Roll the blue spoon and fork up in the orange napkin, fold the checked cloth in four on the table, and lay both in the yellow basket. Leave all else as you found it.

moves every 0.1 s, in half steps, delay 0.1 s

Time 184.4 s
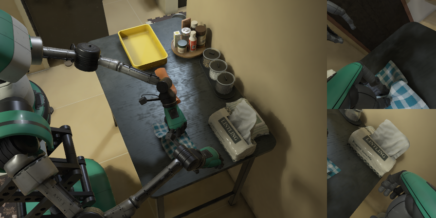C552 R534749380500600499580500560050t515515624i521579625m504579625r487580622l473582609e448712316 L507771428501600498461502592001t515467626i523452625m504450626r487452622l473451609e423707480

L497438503504500501500
L494434504504500501500
L492428505508500503500
L489426507509500505500
L483428513512500507500e504454523
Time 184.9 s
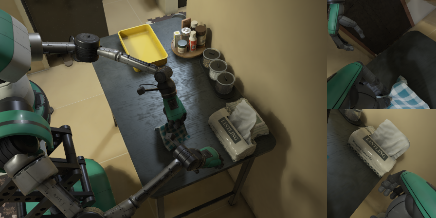C552 R534750380500600499580500560050t515515624i521579625m504579625r487580622l473582609e448712316 L505755429500600503461498592001t515467626i523452625m504450626r487452622l473451609e424700486

L477432522514500507500e501454528
L469448538514502507500e491464537
L461470556514502507500e482476544
L456490567514502507500e473484550
L455498571515500505500
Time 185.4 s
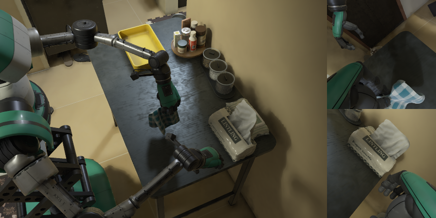C552 R534750380500600499580500560050t515515624i521579625m504579625r487580622l473582609e448712316 L499742438495599514462485591001t515467626i523452625m504450626r487452622l473451609e422690495

L454504573514500507500
L456502574514502507500
L457502572514502507500
L455502571514502507500
L455502571514502507500e467486539
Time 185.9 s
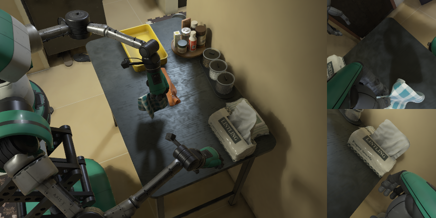C552 R534750380500600499580500560050t515515624i521579625m504579625r487580622l473582609e447711316 L486742459490596527464471589001t515467626i523453625m504450626r487452622l473451609e414688508

L454502573516502508500e465484538
L456502574516500508500e464486536
L458502570514500507500e462490533
L469500550511500504500
L485500522
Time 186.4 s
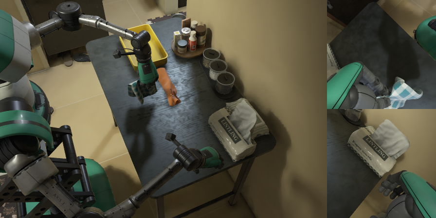C552 R534750380500600499580500560050t515515624i521579625m504579625r487580622l473582609e448712316 L475743478485591540467458584001t515468626i522453625m504450626r487452622l473451609e405685518

hold
hold
hold
hold
hold
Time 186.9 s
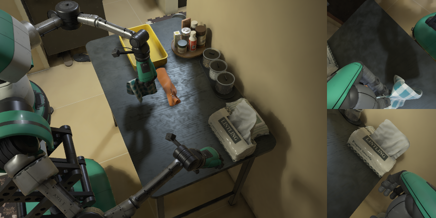C552 R534750380500600499580500560050t515515624i521579625m504579625r487580622l473582609e448712316 L474743479484590541467456584001t515468626i522453625m504450626r487452622l473451609e403685519

hold
hold
hold
hold
hold
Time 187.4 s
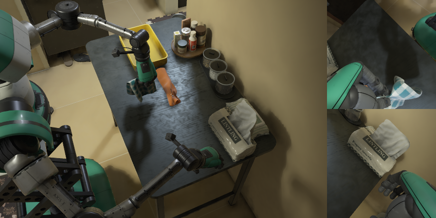C552 R534750380500600499580500560050t515515624i521579625m504579625r487580622l473582609e448712316 L474743479484590541467456584001t515468626i522453625m504450626r487452622l473451609e403685519

hold
hold
hold
hold
hold
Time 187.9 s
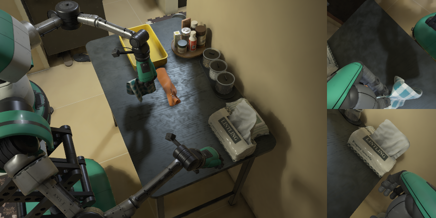C552 R534750380500600499580500560050t515515624i521579625m504579625r487580622l473582609e448712316 L474743479484590541467456584001t515468626i522453625m504450626r487452622l473451609e403685519

hold
hold
hold
hold
hold
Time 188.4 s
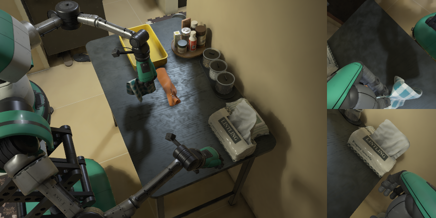C552 R534750380500600499580500560050t515515624i521579625m504579625r487580622l473582609e448712316 L474743479484590541467456584001t515468626i522453625m504450626r487452622l473451609e403685519

hold
hold
hold
hold
hold
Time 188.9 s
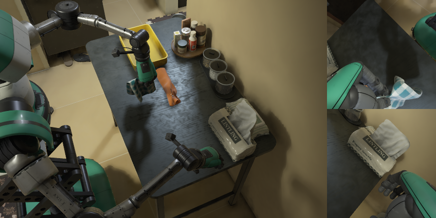C552 R534750380500600499580500560050t515515624i521579625m504579625r487580622l473582609e448712316 L474743479484590541467456584001t515468626i522453625m504450626r487452622l473451609e403685519

hold
hold
hold
hold
L502506494514500507500
L504516489528500512500
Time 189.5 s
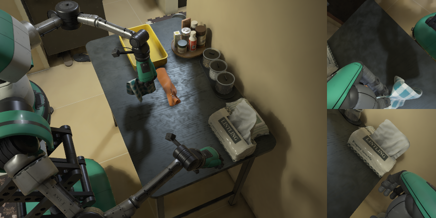C552 R534750380500600499580500560050t515515624i521579625m504579625r487580622l473582609e448712316 L474743479484590541467456583001t515468626i522453625m504450626r487452622l473451609e403685519

L506520483536500513500
L506520483538500514500
L506520483537500516500
L506524483535500515500
L510530474526500510500
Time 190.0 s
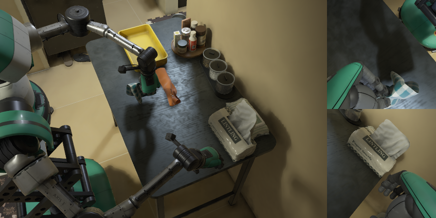C552 R534750380500600499580500560050t515515624i521579625m504579625r487580622l473582609e448712316 L475748476473569567475428565001t515468626i522453625m504450626r487452622l473451609e415684508

L514538462515502505500
L516542457509502503500
L516540455506500502500
L517534453
L518530451497500497500e519512454
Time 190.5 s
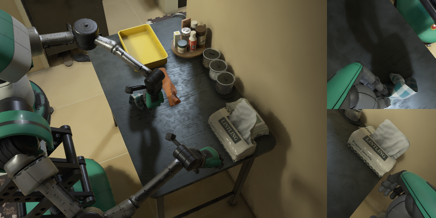C552 R534750380500600499580500560050t515515624i521579625m504579625r487580622l473582609e448712316 L478756468470560575479420556001t515468626i522453625m504450626r487452622l473451609e424688492

L518526451495502496500
L519526454492502497500
L518528457491500497500
L516526461489500494500
L513526464488500493500
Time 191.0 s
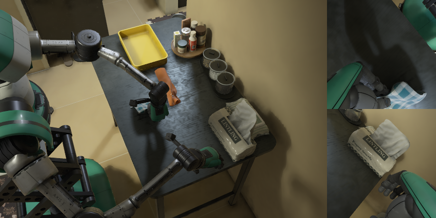C552 R534750380500600499580500560050t515515624i521579625m504579625r487580622l473582609e448712316 L483765455472564571477423560001t515468626i522453625m504450626r487452622l473451609e427692481

L512526466488500493500
L510526472489500496500e498526482
L508522477491502497500e497524484
L505516487e496516492
hold
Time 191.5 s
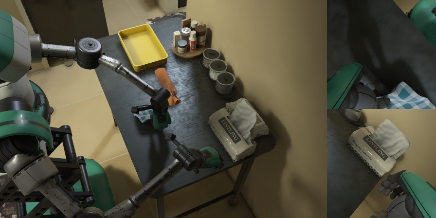C552 R534749380500600499580500560050t515515624i521579625m504579625r487580622l473582609e448711316 L486771447475572565474430567001t515468626i522453625m504450626r487452622l473451609e427698476

hold
hold
L500498500
Li498508497
L501498498t501486495i499500499m500498499r500495500l498494501
L501498498t500500498i500487502m500488500r500487500l498487501
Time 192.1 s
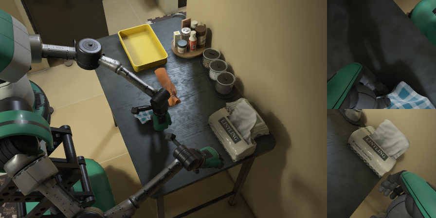C552 R534750380500600499580500560050t515515624i521579625m504579625r487580622l473582609e448712316 L487772447475572565474430567001t515467626i523452625m504450626r487452622l473451609e427698475

L501496498t500509499i499480502m501484500r499479500l499480500
L501496498t500512500i499478501m501481500r500484500l501481499
Lt500511500i499483499m500488500r501491499l501488499
L501498498t500505500i499492498r501494499l501494499
L501498498r500496500
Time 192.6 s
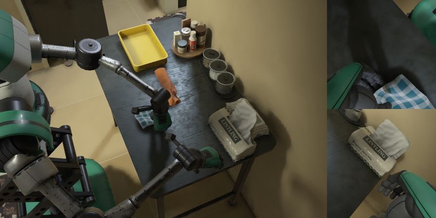C552 R534750380500600499580500560050t515515624i521579625m504579625r487580622l473582609e448712316 L487771446475572565474430567031t515476625i521431626m504430625r487432622l472428609e427698475

L499496496
L501492492496498499500
L505488487494500498500
L508484484491500497500
L507478481487500495500
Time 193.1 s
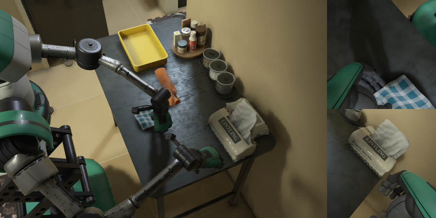C552 R534750380500600499580500560050t515515624i521579625m504579625r487580622l473582609e448712316 L488769444476574563473432569035t515478624i521429625m504429625r487428622l472426609e428698475

L503472491480500491500
L500468500472500488500
L497466509467500486500
L495468513464500487500
L494478517464500487500
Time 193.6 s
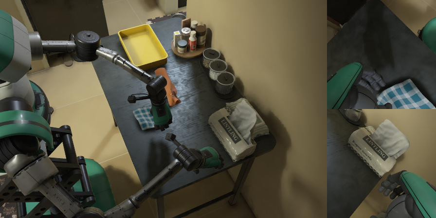C552 R534750380500600499580500560050t515515624i521579625m504579625r487580622l473582609e448712316 L488762442483588545468452582035t515478624i521429625m504429625r487428622l472426609e424697486

L493488519466500488500e460514564
L492496521466500488500
L492496523467500486500
L489500524467500486500
L492502523468500488500
